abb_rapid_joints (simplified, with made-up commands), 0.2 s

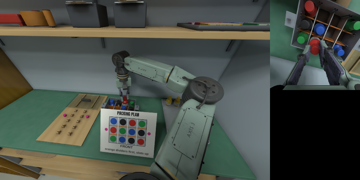R joints 39 109 -80 101 -69 96 -134, 694 124 127, 0 0 -100, -32 95 0, 22. Torso joints 602. Base. Camera 243 9 526, 80 9 -60, 11 -99 0
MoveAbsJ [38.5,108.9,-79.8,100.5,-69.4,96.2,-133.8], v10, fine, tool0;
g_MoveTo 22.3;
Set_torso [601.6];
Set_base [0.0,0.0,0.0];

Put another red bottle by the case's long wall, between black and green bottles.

MoveAbsJ [38.8,107.2,-81.6,102.2,-71.4,94.4,-133.1], v150, fine, tool0;
g_MoveTo 16.6;
Set_base [0.0,0.2,0.0];
